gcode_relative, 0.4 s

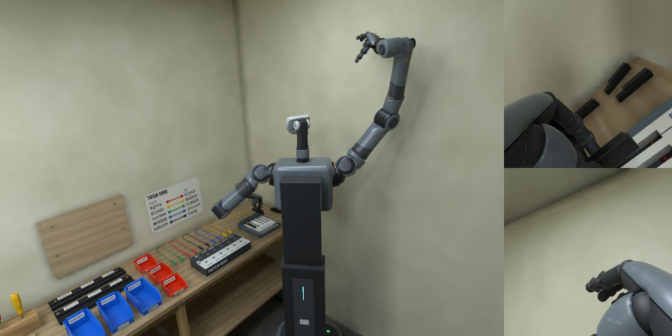R 187 -266 1941, 73 54 -42, 57 -14 81, 96, tips 17 -13 122, 29 106 123, 6 107 125, -18 107 121. L 422 350 975, 5 -3 -100, -82 57 -6, 5, tips 17 -35 123, 24 -57 125, 6 -56 125, -13 -41 58. Base. Camera -1454 -131 1916, 92 24 -32, 23 -97 -8

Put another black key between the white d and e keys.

T2 G91 G1 X-66.7 Y14.3 Z-18.5 A-0.1 B0.1 C0.6 S0.0
T2 M100 (ring) -0.1 -0.8 -1.4
